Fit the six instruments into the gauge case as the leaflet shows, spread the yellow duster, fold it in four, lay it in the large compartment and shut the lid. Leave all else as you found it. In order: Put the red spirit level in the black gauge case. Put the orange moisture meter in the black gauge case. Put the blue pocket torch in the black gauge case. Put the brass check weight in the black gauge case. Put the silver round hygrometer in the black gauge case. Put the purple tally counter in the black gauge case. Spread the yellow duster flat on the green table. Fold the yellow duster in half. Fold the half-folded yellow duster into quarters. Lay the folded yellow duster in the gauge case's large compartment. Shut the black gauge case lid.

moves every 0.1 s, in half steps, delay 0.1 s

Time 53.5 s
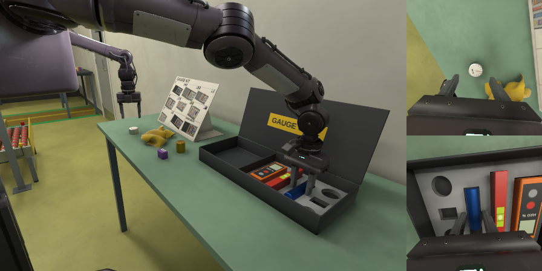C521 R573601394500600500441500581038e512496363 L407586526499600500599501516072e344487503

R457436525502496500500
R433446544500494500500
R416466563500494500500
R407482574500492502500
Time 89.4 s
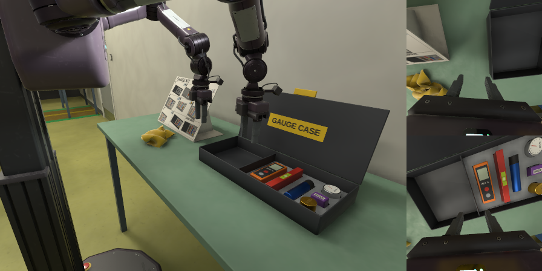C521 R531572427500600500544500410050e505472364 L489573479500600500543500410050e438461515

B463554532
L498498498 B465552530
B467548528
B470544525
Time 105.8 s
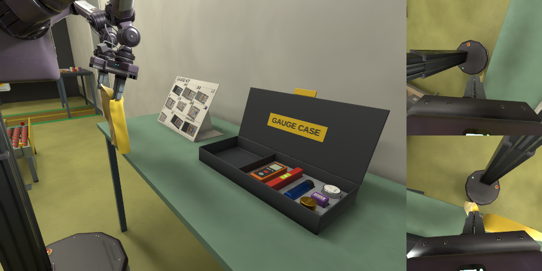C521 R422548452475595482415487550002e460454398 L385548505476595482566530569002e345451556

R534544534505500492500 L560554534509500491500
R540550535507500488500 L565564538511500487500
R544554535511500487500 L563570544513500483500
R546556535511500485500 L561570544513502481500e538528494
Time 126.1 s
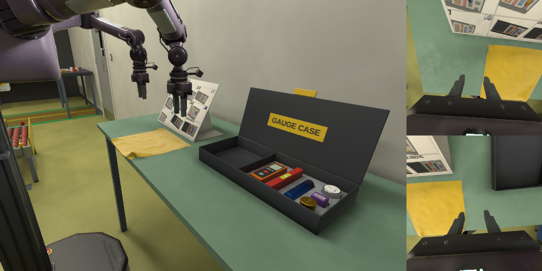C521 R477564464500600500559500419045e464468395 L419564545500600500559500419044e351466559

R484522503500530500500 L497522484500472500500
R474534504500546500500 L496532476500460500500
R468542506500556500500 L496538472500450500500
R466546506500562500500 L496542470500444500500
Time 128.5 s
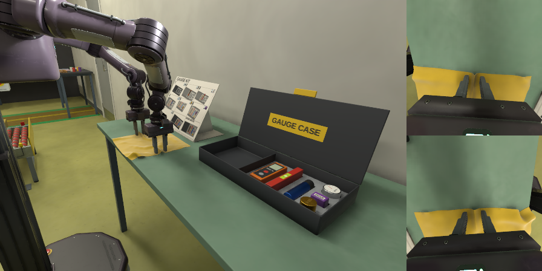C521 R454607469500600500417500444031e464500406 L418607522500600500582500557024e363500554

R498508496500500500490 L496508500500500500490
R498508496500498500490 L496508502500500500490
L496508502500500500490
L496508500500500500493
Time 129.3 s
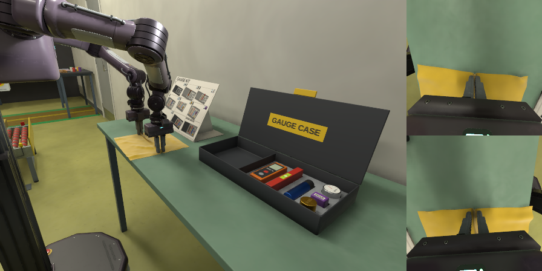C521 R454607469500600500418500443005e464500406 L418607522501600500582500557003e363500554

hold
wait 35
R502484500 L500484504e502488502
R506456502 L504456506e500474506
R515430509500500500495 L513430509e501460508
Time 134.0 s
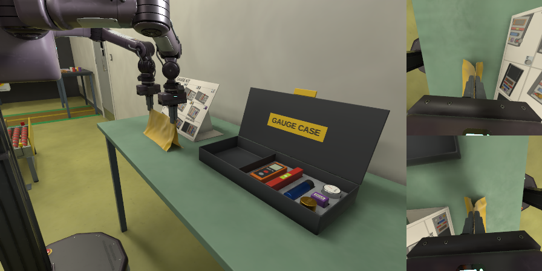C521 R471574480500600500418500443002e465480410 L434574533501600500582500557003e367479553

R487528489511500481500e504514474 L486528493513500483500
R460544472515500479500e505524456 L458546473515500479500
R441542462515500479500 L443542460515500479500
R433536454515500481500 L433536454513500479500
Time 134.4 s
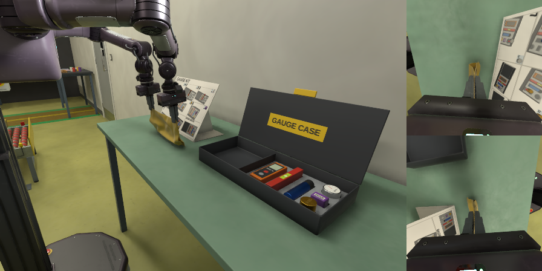C521 R467579477513599509419515444002e466484401 L430579531512599509581485556003e360483558

R431532452513500481500 L431530452513500481500
R435536454511500485500 L435536454511500483500e482524505
R439546460509500487500 L441546460509500487500e494526502
R446552463507500490500 L446554463507500490500
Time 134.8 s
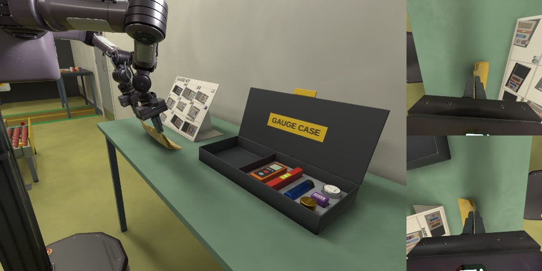C521 R452587467525595518422531446002e465490395 L416587521526595518578469554003e355489560

R448554465507500490500 L448554463505502490500
R450552463507500492500e494532494 L448552465505500492500
R450548465505500492500 L450548467506500494500
R458540471 L458540471504500496500
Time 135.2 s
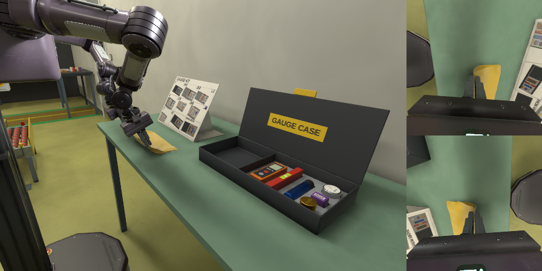C521 R441599459532592522424539448002e464498394 L405599513532592522576461552003e355498558

R467530478502500498528 L466530476502500498527
R477514485 L477516485
R485504491 L485504491
R490500495 L490500493
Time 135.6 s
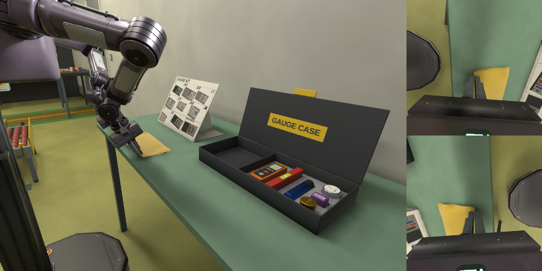C521 R435604455534591523425541449002e463501394 L398604509533591523575459552008e354502557

R488496493 L490496493
R485476489 L485476491e500494502
R483454491498496500540 L483452491500504500520e496482506
R486436505494478502500 L488434503500520506500e481454521
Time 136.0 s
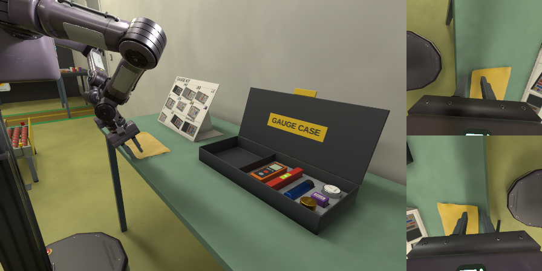C521 R433601454534591523425541448037e463501392 L396601507534591523576459551036e354500558

R493428522488460503500 L495430522503538512500e462430530
R506442538482446501500 L507444542503554516500e442420528
R517462549480436501500 L516462555503564520500
R522470555480434503500 L522470559503566520500
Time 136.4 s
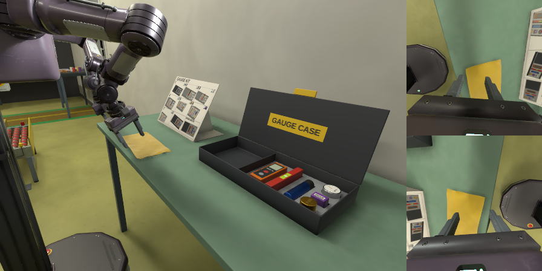C521 R433588459524594523446533423070e465491395 L396588513531594514591467523050e343485564

R521470553480434505500 L522472559503568520500
R521470551480432503500e505460540 L522470559503568520500
R521470551480432503500e501460552 L520470559503566520500
R521470551480434503500e495464554 L520470559503566520500
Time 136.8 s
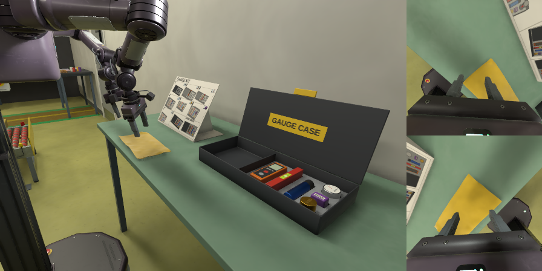C521 R438581471511598517491518402070e466482403 L401581527520598503595481474050e336476565

R521470549482436503500e494468559 L518472559505568520500e522470493
R521472545482436503500 L518470559505566518500e524478494
R521472543482440503500 L518472555503560516500e532484492
R516482531486452503500 L511482541503548516500
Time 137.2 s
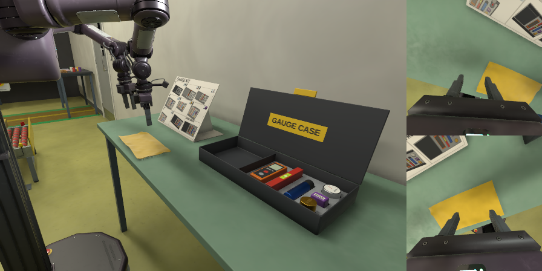C521 R443575482502600506539505408070e464475416 L406575540507600499572495431050e340471564

R512484523492468503500 L510482529503532510500
R506490508496484500500 L503490512502516504500
R500496500 L500496500
hold
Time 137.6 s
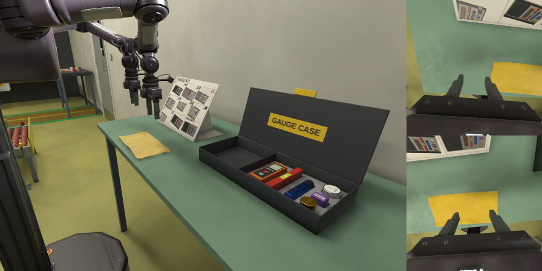C521 R445573487500600500557500418070e462473421 L407573546500600500557500418050e343469563

L500498498500500500500
hold
hold
hold
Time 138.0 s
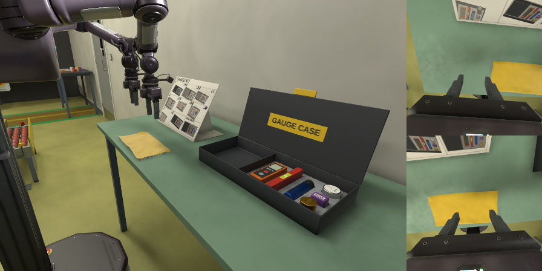C521 R445573487500600500557500418070e462473421 L408573546500600500557500418050e343469563

hold
R498498494 L498498494
hold
R500498496
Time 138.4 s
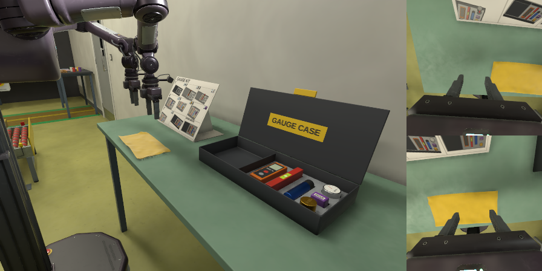C521 R445573486500600500557500418070e462473421 L407573545500600500557500418050e343469563

hold
hold
R486520501
R470544504
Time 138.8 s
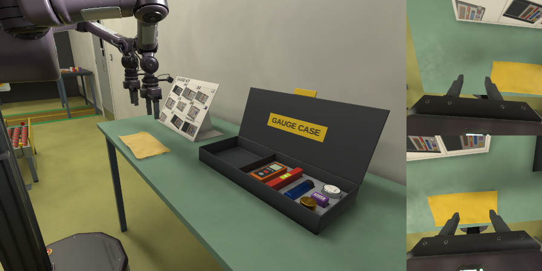C521 R444574486500600500557500417070e462474421 L407573545500600500557500418050e343469563

R456568509
R449582511 L498498498
R445588512
R448586509
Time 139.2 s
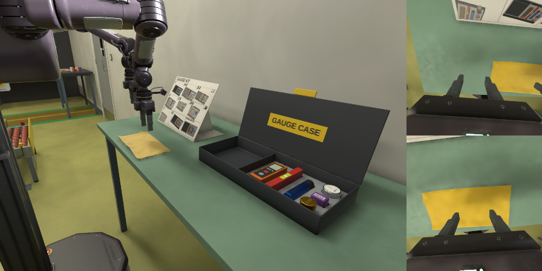C521 R434592489500600500557500418070e459485430 L407573546500600500557500418050e343469563

R466576506500502500500e478548535
R486564501e483534523
R498544498502500500500e491528509
R500528496502500500460e494520504
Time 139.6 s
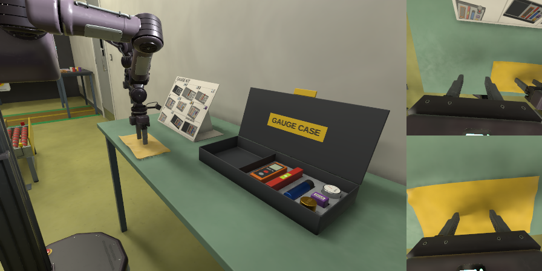C521 R429606490500600500556500417070e456494435 L407573546500600500557500418050e343469563

R500512496502500500460 L500498496
R500504496500500500490
R500504496500500500490
R500504496500500500490
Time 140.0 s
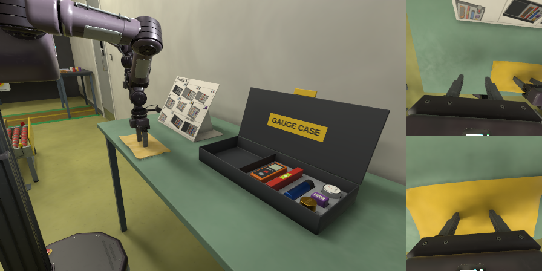C521 R429607490500600500556500417061e455495436 L407573545500600500557500418050e343469563

R500504496500500500490
R500504496500500500490
R500504496500500500490
hold
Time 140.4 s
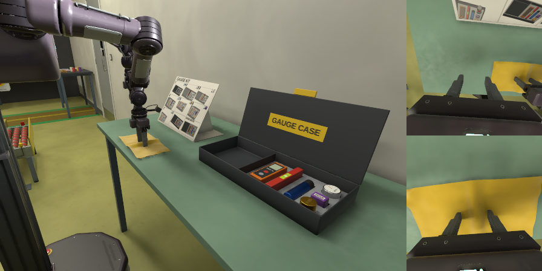C521 R429607490500600500556500417051e455495436 L407573545500600500557500418050e343469563

R500504496500500500490
R500504496500500500490
R500504494500500500490
R500504494500500500490
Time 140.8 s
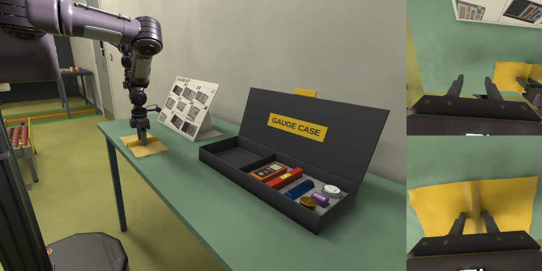C521 R429607490500600500556500417032e455495436 L407573545500600500557500418050e343469563

R500504496500500500490
R500504496498500500490
R500504496500500502490
hold
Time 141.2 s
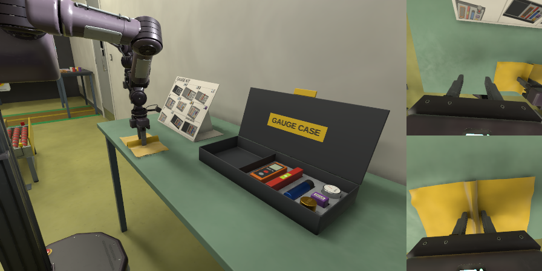C521 R429607491500600500556500417024e455495436 L407573545500600500557500418050e343469563

R500504494500500500496
hold
hold
hold
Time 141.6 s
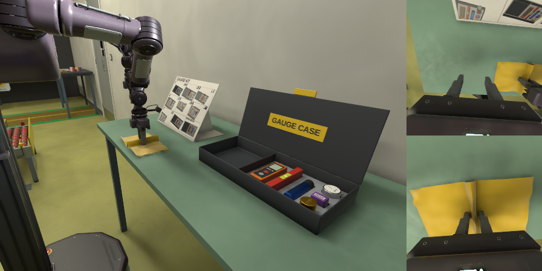C521 R429607490500600500556500417022e456495435 L407573545500600500557500418050e343469563

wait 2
R498504496
hold
R498500496
R498494496500500500490
R500494496500500500490
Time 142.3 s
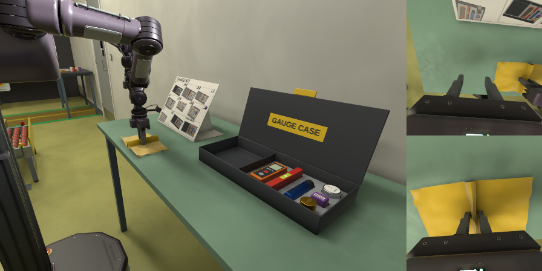C521 R429607490500600500556500417020e456494435 L407573545500600500557500418050e343469563

R500496496500500500490
hold
R500498498500500500491
R500498498500500500495
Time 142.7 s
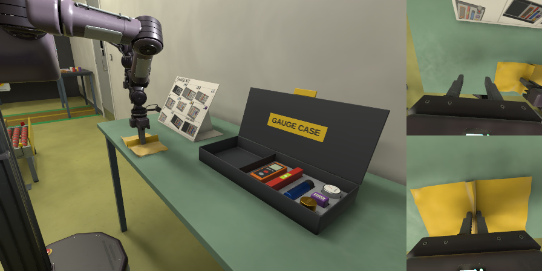C521 R429606490500600500556500417007e456494435 L407573545500600500557500418050e343469563

hold
hold
hold
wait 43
R498474502
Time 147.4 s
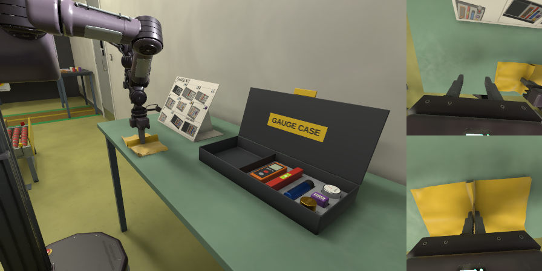C521 R429606490500600500556500417003e456494435 L407573545500600500557500418050e343469563

R497446508
R495428514
R495420518
R494414524
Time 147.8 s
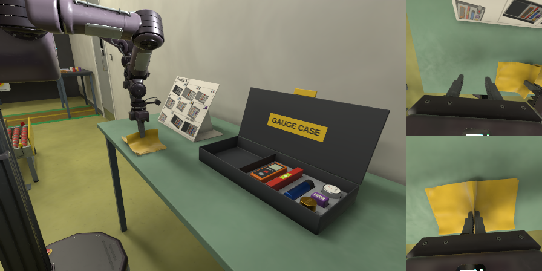C521 R428594493500600500556500417003e457487435 L407573545500600500557500418050e343469563

R492416529
R492418531
R494426528502500502500e489446513
R503462510508500507500
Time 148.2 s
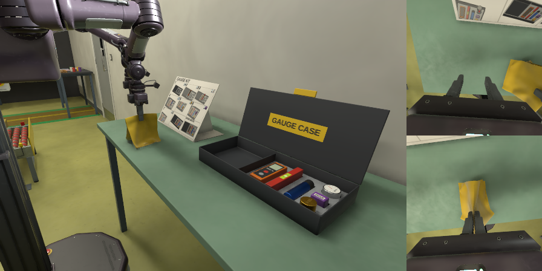C521 R427576500500600500556500417003e455476438 L407573545500600500557500418050e343469563

R515504487517500511500
R528532462523500515500
R538544443525500516500
R544538433525500516500
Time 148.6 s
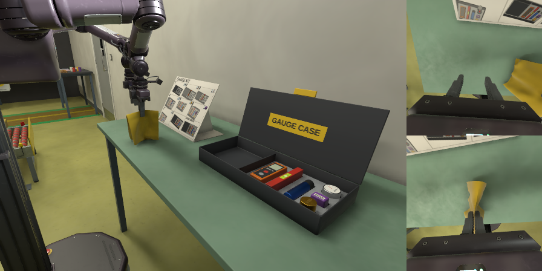C521 R431578496491599513555516418003e463480420 L407573545500600500557500418050e343470563

R544530429523500517500
R542534433519500515500
R540544437517500511500e500524410
R536550442515500509500e493522426
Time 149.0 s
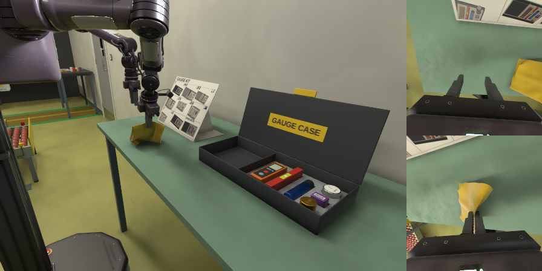C521 R441586482480594529552535422003e466486394 L407573545500600500557500418050e343470563

R535552446512500507500e492522442
R535554448510500507500
R533550450508500505500
R527536456506500504500
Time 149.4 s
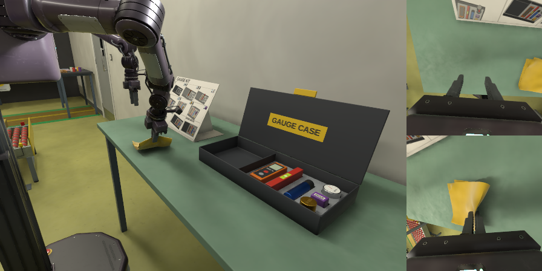C521 R449598470475589537550545426003e464491383 L408573545500600500557500418050e343470563

R520528463504500502500
R511514481
R504504494
hold
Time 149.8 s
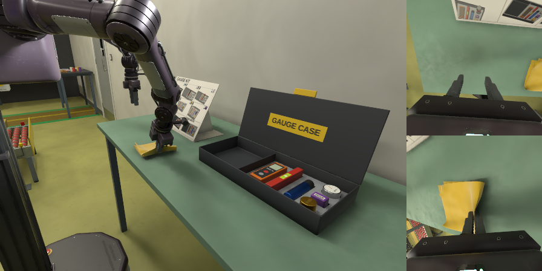C521 R453603464474588539549547427003e463492379 L408572545500600500557500418050e343470563

hold
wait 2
R498498500
R496498502
hold
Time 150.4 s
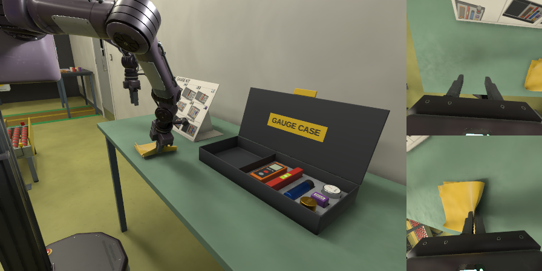C521 R453603464474588539549547427003e463492380 L407573545500600500557500418050e343470563

R498498500
hold
hold
R494486504488500493500
R489472513475500484500
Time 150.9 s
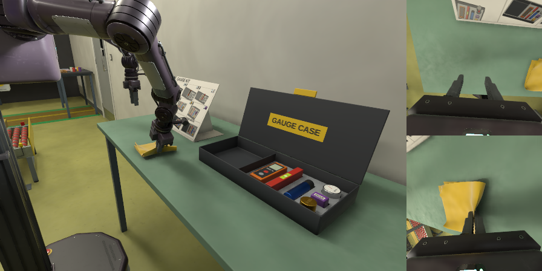C521 R453603464474589538550546426003e463491381 L408573545500600500557500418050e343470563

R483454521464500476500
R481440523458500473500
R483426523462500472500
R485416519469500478500e498442596
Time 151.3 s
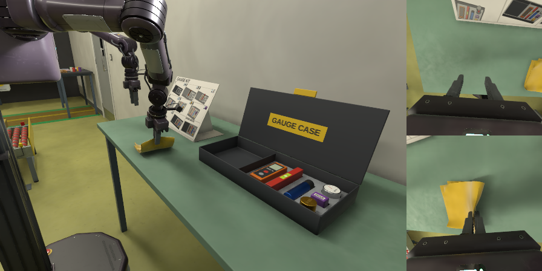C521 R450592469491599513555516418003e466483399 L408573545500600500557500418050e343470563

R489410511479500485500
R492406506490500493500
R500406502
R512408499e493448486
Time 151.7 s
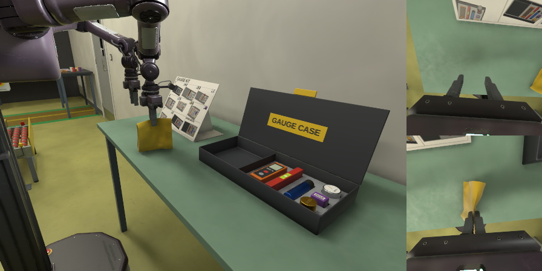C521 R448572472500600500556500417003e465471406 L407573545500600500557500418050e343469563

R532418494500498500500e489442483
R550432491500496500500e489448479
R551454489498496500500
R541472489
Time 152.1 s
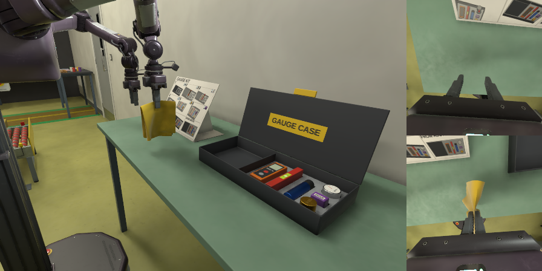C521 R456556471500600500557500418003e463461401 L407573545500600500557500418050e343469563

R522488493500498500500
R506494498
hold
hold
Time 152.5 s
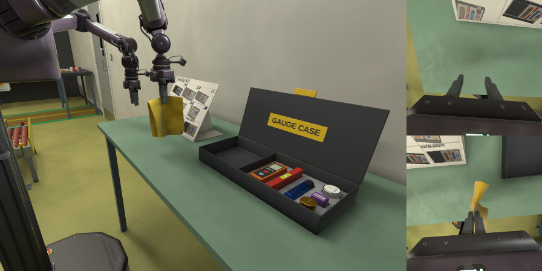C521 R461554470500600500558500419003e462460399 L408573545500600500557500418050e343469563

R498500498
hold
hold
B502496500
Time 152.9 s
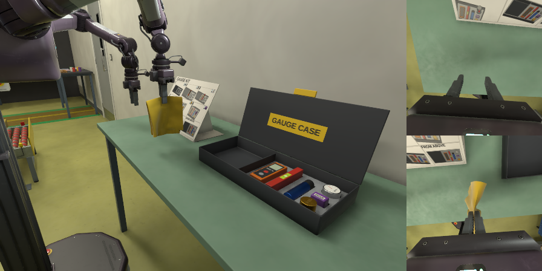C521 R461554470500600500558500419003e462460399 L407573545500600500557500418050e343469563

B507486501
B513474502
B518462503
B522453503
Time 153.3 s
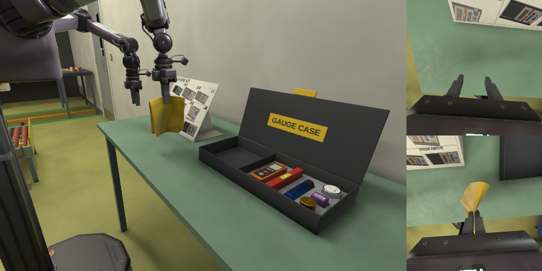C521 R467553467501600500559500419003e473460394 L413573542501600500557499418050e353469557

B525448503
B527446503
B526446503
B524450503
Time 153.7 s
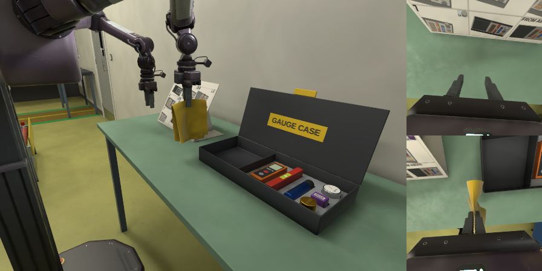C521 R491554455500600500559500419003e496460383 L437573530500600500558500418050e375469545

B521457503
B517467502
B511478501
B505490501
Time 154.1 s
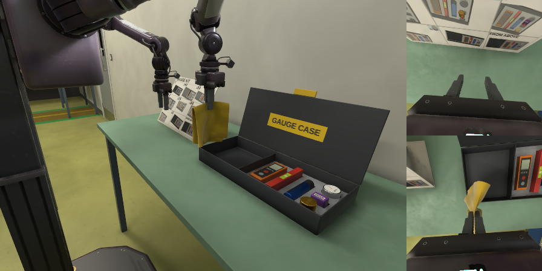C521 R508554446500600500560501420003e511460376 L453572521500600500558500419050e388469537

hold
hold
hold
hold
